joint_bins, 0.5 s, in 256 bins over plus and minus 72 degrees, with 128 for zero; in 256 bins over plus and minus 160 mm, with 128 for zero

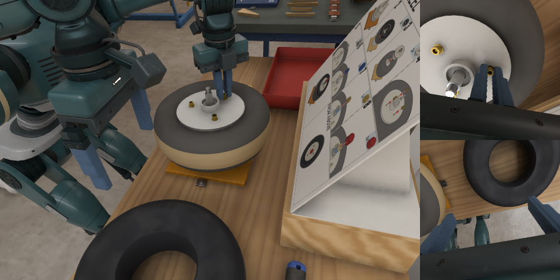R joints 139 48 -124 91 -60 96 -146, 457 -297 266, 1 -1 -100, 0 -100 1, 110. L joints 101 14 -90 77 -80 95 -167, 501 27 160, 0 0 -100, 77 64 0, 9. Torso joints 261. Base. Camera 685 -541 529, -29 70 -65, 95 30 -10

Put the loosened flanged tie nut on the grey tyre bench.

128 128 128 128 128 128 128 255 129 128 127 128 129 127 153 0 128 128 128 128
